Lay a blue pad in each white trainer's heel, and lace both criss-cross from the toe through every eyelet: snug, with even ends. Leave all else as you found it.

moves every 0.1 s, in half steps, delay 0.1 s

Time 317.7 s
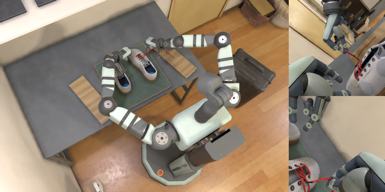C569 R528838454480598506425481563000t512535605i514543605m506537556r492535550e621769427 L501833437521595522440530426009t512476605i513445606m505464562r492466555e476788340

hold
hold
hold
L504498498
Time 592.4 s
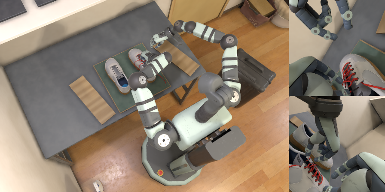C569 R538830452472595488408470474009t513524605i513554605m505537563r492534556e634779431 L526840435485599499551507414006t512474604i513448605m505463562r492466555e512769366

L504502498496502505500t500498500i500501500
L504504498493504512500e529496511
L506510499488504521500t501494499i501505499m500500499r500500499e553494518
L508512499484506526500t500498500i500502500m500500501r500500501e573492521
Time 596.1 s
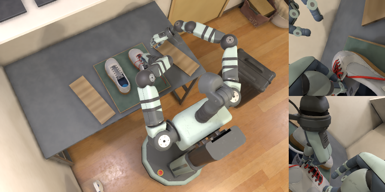C569 R538830452472595488408470474009t513524605i513554605m505537563r492534556e634779431 L526848434475597495537505407000t512464605i514457606m505463561r492466555e520766368

L499488494517512464500m500500497
L499490494518510466500m500500497r500500498
L499490494520510467500r500500498
L501490496521510468500m500500497r500500498
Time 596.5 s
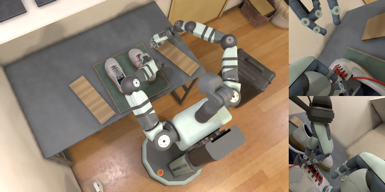C569 R538830452472595488408470474009t513524605i513554605m505537563r492534556e634779431 L526846434497600506532507405000t511464605i515457605m505463558r492466552e503764359

L500490497523508469500r500500498e427534453
L503490497525506469500m500500498r500499498
L503490497525504469500m500499498
L504490498526502472500r500499499
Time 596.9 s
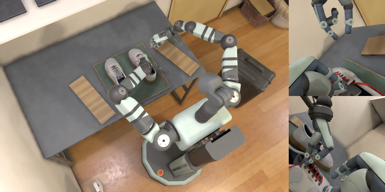C569 R538830452472595488408470474009t513524605i513554605m505537563r492534556e634779431 L527844435519596521528515405000t511464605i515457605m505463555r492466550e489770350

L504490498524500474500r500499499
L504492498519498480500
L503494497513498487500
hold
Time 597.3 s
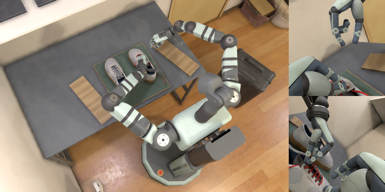C569 R538830452472595488408470474009t513524605i513554605m505537563r492534556e634779431 L529841435537585538532526409000t511464605i515457605m505462554r492465548e480777343

L501498498503500497500
hold
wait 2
L501498498
L503498500
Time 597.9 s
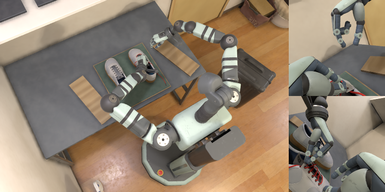C569 R538830452472595488408470474009t513524605i513554605m505537563r492534556e634779431 L529841435539583539533527409000t511464605i515457605m505462554r492465548e479779342

hold
hold
hold
L500496497503498497500
L500490497504494493500
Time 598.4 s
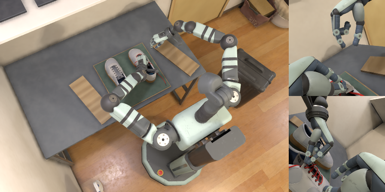C569 R538830452472595488408470474009t513524605i513554605m505537563r492534556e634779431 L529841436539583539533527409000t511464605i515457605m505462554r492465548e479779342

L498482496506488484500
L498476496509486476500
L498474496512482473500
L498472496511482471500
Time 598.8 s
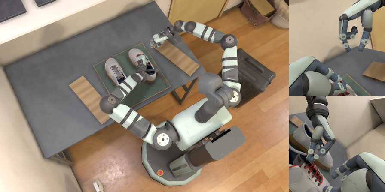C569 R538830452472595488408470474009t513524605i513554605m505537563r492534556e634779431 L529838436545577545542527413000t511464605i515457605m505462554r492465548e478780340

L498470496511480471500e486522483
L497468495513480469500
L497464495513480469500
L497456495511482471500
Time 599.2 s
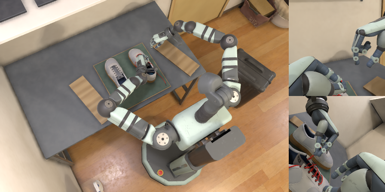C569 R538830452472595488408470474009t513524605i513554605m505537563r492534556e634779431 L528831436553563557559522422000t511464605i515457605m505462554r492465548e475784337

L492442494511480471500
L489426491513480472500
L488410490513482472500
L486400489513482472500
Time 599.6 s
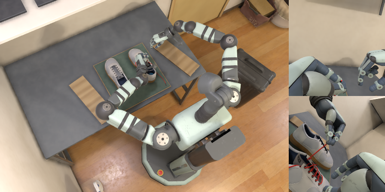C569 R538830452472595488408470474009t513524605i513554605m505537563r492534556e634779431 L527820435556546569573514433000t511464605i515458605m505462554r492465548e474783333

L483398489511482471500
L485404490510484475500
L491422492507488482500
L497440495503494490500e507478498
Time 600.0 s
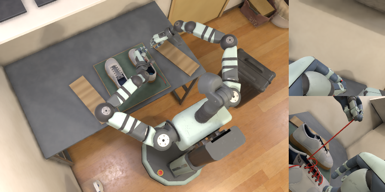C569 R538830452472595488408470474009t513524605i513554605m505537563r492534556e634779431 L524801433554531578581504442000t511464605i515458605m505462554r492465548e474775329

L500458497
L498470499
L501482498
hold
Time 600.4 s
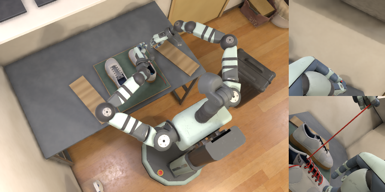C569 R538830452472595488408470474009t513524605i513554605m505537563r492534556e634779431 L523789433553526581584500445000t511464605i515458605m505462554r492465548e475770328

hold
hold
L500496497
L500494497
hold
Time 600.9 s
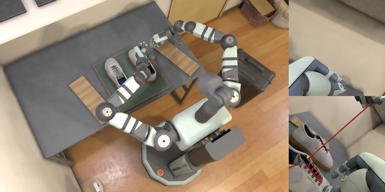C569 R538830452472595488408470474009t513524605i513554605m505537563r492534556e634779431 L523788433553526581583500445000t510464605i515458605m505462554r492465548e475770328

L501498496
L496504486
L489510470
L479520444
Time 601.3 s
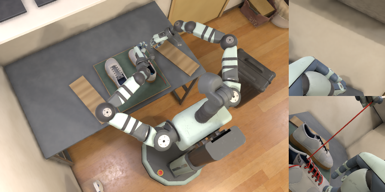C569 R538830452472595488408470474009t513524605i513554605m505537563r492534556e634779431 L522788432553526581584500445000t510463605i515458605m505462554r492465548e475770327

L470530420500502503500
L466538409495506509500
L466548412493512515500
L475564427491518521500
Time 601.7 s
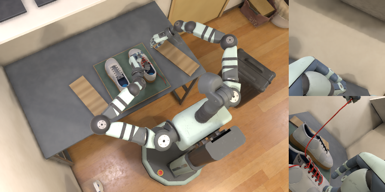C569 R538830452472595488408470474009t513524605i513554605m505537563r492534556e634779431 L516794418554528580583502444000t510463605i515458605m505462554r492465548e469776312

L482582443488522524500
L494594466488522524500
L503602484490520525500
L508608494490518525500e496548499
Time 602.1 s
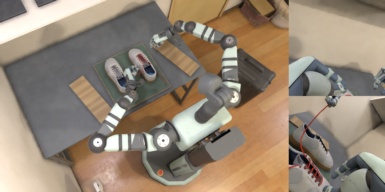C569 R538830452472595488408470474009t513524605i513554605m505537563r492534556e634779431 L512810406558542570573510433000t510463605i515458605m505462554r492465548e467788295

L511604493490520525500
L519592492488522527500
L528574495490522528500
L535558498489524529500
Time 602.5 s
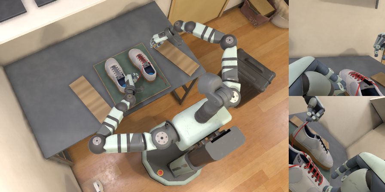C569 R538830452472595488408470474009t513524605i513554605m505537563r492534556e634779431 L514832405558557558561517422000t510463605i515458605m505462554r492465548e466796297

L543544499487524528500
L543530499487522528500
L542526496487522528500
L540526492489524529500
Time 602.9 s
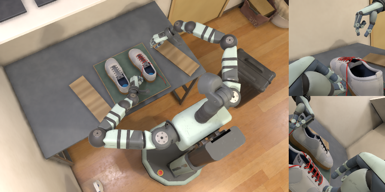C569 R538830452472595488408470474009t513524605i513554605m505537563r492534556e634779431 L521843404553572544543521412000t510463605i515458605m505462554r492465548e466795305

L536526488490524528500
L531526484488524527500
L528528482487522528500
L525530479487522528500
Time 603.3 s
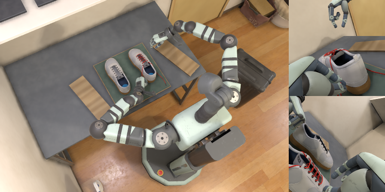C569 R538830452472595488408470474009t513524605i513554605m505537563r492534556e634779431 L528849402545584531526521406000t510463605i515458605m505462554r492465548e467792314

L522530477490524528500
L519530477490524528500
L518530478489522529500e513490544
L516530484487522528500
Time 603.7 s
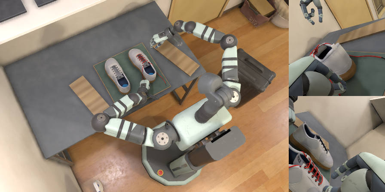C569 R538830452472595488408470474009t513524605i513554605m505537563r492534556e634779431 L532856397528595516504516401000t510463605i515458605m505462554r492465548e469789322

L516532487488522527500
L512532489488522527500
L512528489490522525500
L508520494492516519500
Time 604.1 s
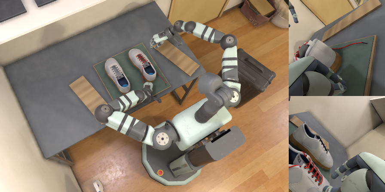C569 R538830452472595488408470474009t513524605i513554605m505537563r492534556e634779431 L535864393510599505486506401000t510463605i515458605m505462554r492465548e473786333

L505514494495510512500
L503506497498504506500
hold
L501498498
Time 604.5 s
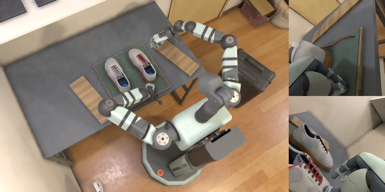C569 R538830452472595488408470474009t513524605i513554605m505537563r492534556e634779431 L535867392500600500477500403000t510463605i515458605m505462554r492465548e476785339

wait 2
Lt503495499i500504499m500501502r500500501
Lt502505500i499495500m500501506r500501504
Lt502511500i498489500m500501507r500501505
Lt502513499i498486500m500500506r500501505
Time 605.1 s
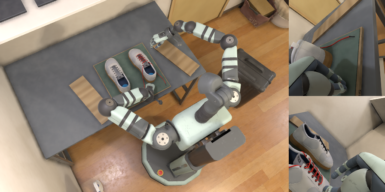C569 R538830452472595488408470474009t513524605i513554605m505537563r492534556e634779431 L535867392500600500477500403000t511464605i514456606m505463556r492465550e476785339

Lt501509499i499491499r500501504
hold
Lt500501500
L501496498
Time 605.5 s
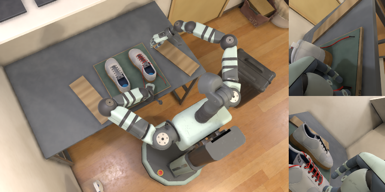C569 R538830452472595488408470474009t513524605i513554605m505537563r492534556e634779431 L535867392500600500477500403009t513476604i513445605m505463562r492466555e476785339

R503498497500498500500 L501484498
R504496495500494500500 L501466498
R505496494502492501500 L501444498
R508496494502490501500 L498424499
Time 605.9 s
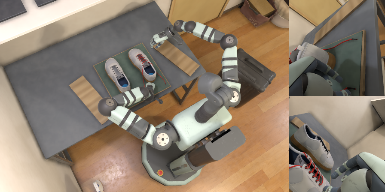C569 R538830452472595487409470472009t513524605i513554605m505537563r492534556e634779431 L536862392500600500477500403009t513476604i513445605m505463562r492466556e476782338

R512496492500486500500 L488416495502498501500e501444464
R513494490500482500500 L475416490502496501500e494454448
R512494489501480498500 L453422482504492501500
R512492489503480500500 L432430475506486502500
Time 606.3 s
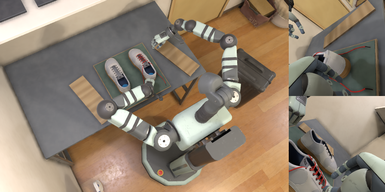C569 R541829451473595485413469462009t513524605i513554605m505537563r492534556e633778431 L532846391500600501479501402009t513476604i513445605m505463562r492466556e476771332

R513492487503478500500 L417442468507484504500
R515492489500478500500 L409448466509484505500
R513492490500478500500 L406454464508482506500
R513494490500478500500 L405460461508480506500
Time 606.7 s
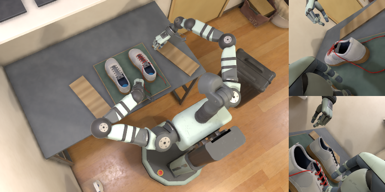C569 R543828449476595482419470450009t513524605i513554605m505537563r492534556e631776430 L517835386497600506489506401009t513476604i513445605m505463562r492466556e472769310

R515494489501478498500 L406466456509480505500
R516494490503478500500 L405472452511478506500
R515492489502478501500 L403480448511476506500
R515492489500480500500 L405488445512476507500
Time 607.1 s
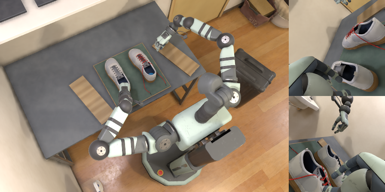C569 R546827447479596480429471436009t513524605i513554605m505537563r492534556e628775430 L494827377492599513505514401009t513476604i513445605m505463562r492466556e470777287

R516494490501480498500 L408498442511474509500
R515492491503478500500 L409504438511474509500
R515492491502478501500 L410508436511474506500
R516494490500478500500 L411512435512472507500
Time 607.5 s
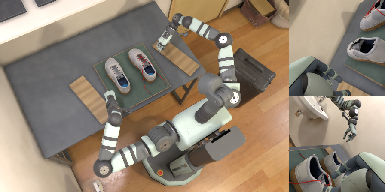C569 R549825445483596478439472426009t513524605i513554605m505537563r492534556e625773429 L474827365484597520522523405009t513476604i513445605m505463562r492466556e474795270

R516494490500478500500 L414514434512472507500e546576447
R516494490500478500500 L417514431514470509500
R516492490502478501500 L425514425514470509500
R516494490503478500500 L430516419514468509500
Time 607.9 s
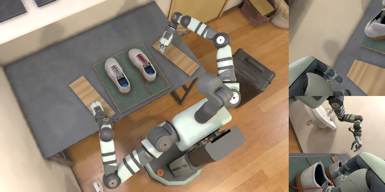C569 R552824443486596475452472417009t513524605i513554605m505537563r492534556e621771428 L455830352475594525539533414009t513476604i513445605m505463562r492466556e484812258

R516494490503478500500 L439518413516466508500
R516494490501478498500 L450520410516466508500
R516494490500480500500 L461522406516466508500
R516492490500480500500 L473522407514468509500
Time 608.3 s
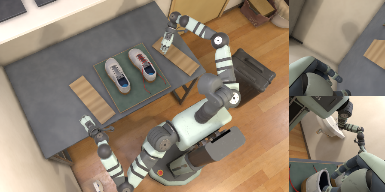C569 R555823441491596475465473410009t513524605i513554605m505537563r492534556e618769427 L442834334464589529556545430009t513476604i513445605m505463562r492466556e499828250

R515494491500482500500 L482518418514470509500
R511494493502484501500 L489516429512474507500e576532490
R509496495502488501500 L491516436511476506500e574476457
R509496495500490500500 L493514440509480505500e566412427
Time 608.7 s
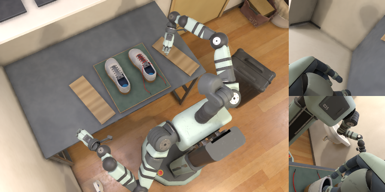C569 R557822439493596474477474406009t513524605i513554605m505537563r492534556e616768426 L437838317454584529566554448009t513476604i513445605m505463562r492466556e517840247

R509498495500492500500 L496512445509482505500e550380427
R505500497500494500500 L495510447511482506500e533384447
R505498497500494500500 L494508451509482505500e521410468
R505498497500494500500 L495506459507484504500e511440483
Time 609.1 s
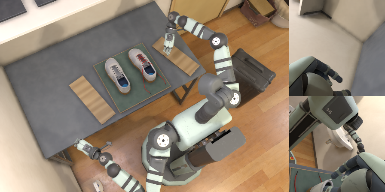C569 R558822439495596474482474405009t513524605i513554605m505537563r492534556e615768425 L435841306447581527570559460009t513476604i513445605m505463562r492466556e529819234

L497504472505490504500e505462491
R504500498500498500500
R504498498 L501498496502498501500
hold
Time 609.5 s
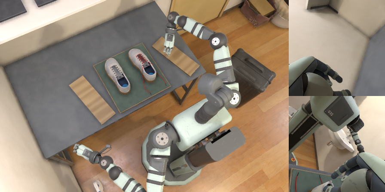C569 R558822438496596474485474405009t513524605i513554605m505537563r492534556e615767425 L434842301445579526571561466009t513476604i513445605m505463562r492466556e530809231

hold
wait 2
R504500501 L504498501
hold
hold
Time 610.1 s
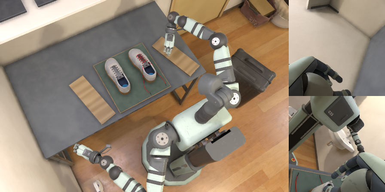C569 R559822438496596474484474405009t513524605i513554605m505537563r492534556e615767425 L434842301444579526572561467009t513476604i513445605m505463562r492466556e530810231

hold
B501502495
B503507481
B505514462
B507520448
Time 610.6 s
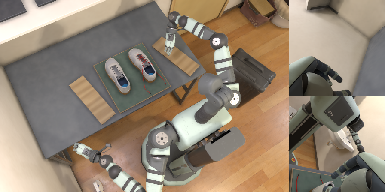C569 R560821439495596474483474405009t513524605i513554605m505537563r492534556e616767425 L433842304445579527571562466009t513476604i513445605m505463562r492466556e528810232

B507521446
B506518455
R503498497 B504511473
hold
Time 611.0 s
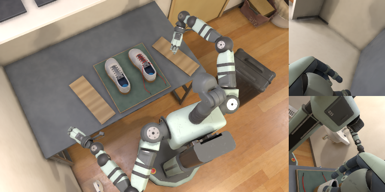C569 R569822441492596475469474409009t513524605i513554605m505537563r492534556e623767419 L423842326450579535565561456009t513476604i513445605m505463562r492466556e508810241

hold
hold
hold
hold
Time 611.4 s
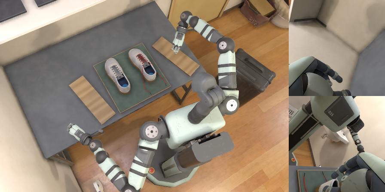C569 R571822441491596475468474409009t513524605i513554605m505537563r492534556e624767418 L424842328450579535565562455009t513476604i513445605m505463562r492466556e506810242

hold
hold
hold
hold
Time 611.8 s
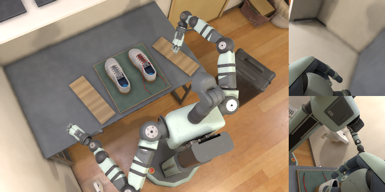C569 R570822441491596475468474409009t513524605i513554605m505537563r492534556e623767418 L423842328450579536565561455009t513476604i513445605m505463562r492466556e506810243

Lt500506501i499491500m500499504r500500501
Lt499524501i500477499m499490520r499498513
Lt500542494i502457491m497461534r498479536
Lt500546485i502458487m497435525r497447539
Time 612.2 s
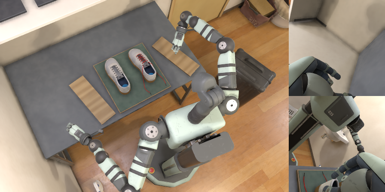C569 R570822441491596475468474409009t513524605i513554605m505537563r492534556e623767418 L423842328450579536565561455031t512489606i513431605m504459575r491466563e506810243

Lt499533485i503468486m499436508r499425517
Lt500518488i504483490
hold
Lt501503496r500491494
